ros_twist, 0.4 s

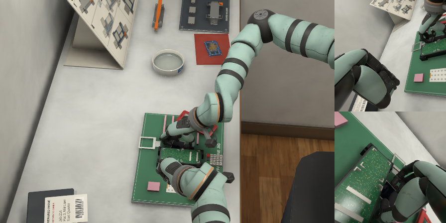R 512 -100 11, 0 0 -100, 100 1 0, 18, tips 14 17 90, 14 59 91, 5 37 60. L 490 104 143, 16 -13 -98, -76 62 -21, 0, tips 18 -37 68, 15 -38 104, 5 -37 63. Base. Camera 343 795 1185, 14 -65 -75, -97 -23 1

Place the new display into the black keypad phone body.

right_twist: {linear: {x: 0.001, y: -0.012, z: 0.028}, angular: {x: 0.00, y: 0.00, z: 0.00}}
right_gripper: {position: 0.003}
right_thumb: {thumb_x: 0.000, thumb_y: 0.000, thumb_z: 0.000}
right_index: {index_x: 0.002, index_y: -0.005, index_z: 0.000}
right_middle: {middle_x: 0.000, middle_y: 0.000, middle_z: -0.008}
left_twist: {linear: {x: 0.000, y: 0.000, z: 0.000}, angular: {x: 0.00, y: 0.00, z: 0.00}}
left_gripper: {position: 0.000}
left_thumb: {thumb_x: 0.000, thumb_y: 0.000, thumb_z: 0.000}
left_index: {index_x: 0.000, index_y: 0.000, index_z: 0.000}
left_middle: {middle_x: 0.000, middle_y: 0.000, middle_z: 0.000}
cmd_vel: {linear: {x: 0.000, y: 0.000}, angular: {z: 0.000}}
